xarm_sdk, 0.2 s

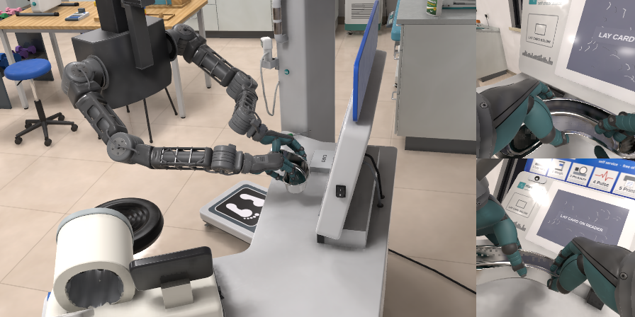R 758 3 115, 27 51 -82, 72 46 52, 16, tips 16 29 125, 21 60 126, 4 61 125, -12 61 122. L 719 83 108, 61 -21 -76, -32 -95 0, 69, tips 15 -6 124, 21 -91 125, 4 -88 125, -12 -85 122. Base. Camera 1693 -1132 1039, -62 61 -50, 74 67 -9
right.set_servo_cartesian([758.5, 2.8, 114.9, 147.4, -14.0, 131.7])
right.set_gripper_position(140)
right.move_thumb(15.5, 29.5, 124.5)
right.move_index(20.9, 59.9, 125.7)
right.move_middle(4.1, 60.7, 125.4)
right.move_ring(-12.4, 61.5, 121.8)
left.set_servo_cartesian([719.1, 83.2, 107.7, 179.9, -40.1, -18.9])
left.set_gripper_position(611)
left.move_thumb(15.1, -5.6, 124.3)
left.move_index(21.2, -90.9, 125.1)
left.move_middle(4.2, -88.4, 125.3)
left.move_ring(-12.2, -85.1, 121.6)
base.move(0.0, 0.0, 0.0)

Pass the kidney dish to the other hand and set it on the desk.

right.set_servo_cartesian([759.4, 4.6, 111.8, 147.4, -14.0, 131.6])
right.set_gripper_position(68)
right.move_thumb(15.0, 31.4, 124.5)
right.move_index(20.9, 53.9, 125.7)
right.move_middle(4.1, 55.7, 125.4)
right.move_ring(-12.4, 55.5, 121.8)
left.set_servo_cartesian([719.3, 83.2, 108.3, 179.8, -40.2, -18.8])
left.set_gripper_position(478)
left.move_thumb(17.6, -49.6, 115.3)
left.move_index(20.2, -61.7, 122.2)
left.move_middle(3.8, -74.7, 123.2)
left.move_ring(-12.4, -78.2, 121.5)
